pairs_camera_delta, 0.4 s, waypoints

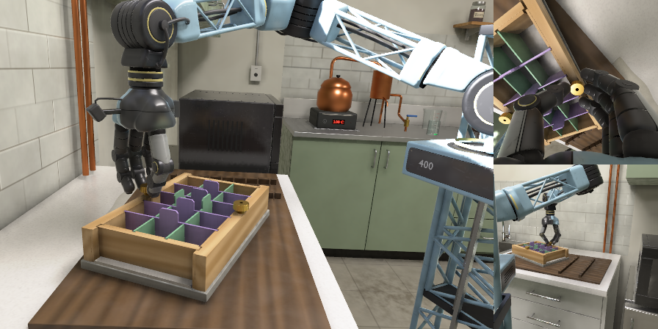R -186 33 678, -5 96 27, -66 -24 71, 23, tips 0 -21 175, 30 16 176, 0 24 178, -30 18 176. Camera 331, 6 -96 -26

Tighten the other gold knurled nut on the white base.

position x=-2 y=-1 z=+0 rotation rx=-2.6 ry=+39.7 rz=+11.1 grip=-15 thumb thumb_x=+0 thumb_y=+8 thumb_z=-3 index index_x=+0 index_y=-1 index_z=+0 middle middle_x=+0 middle_y=-9 middle_z=-2 ring ring_x=+0 ring_y=-1 ring_z=-1
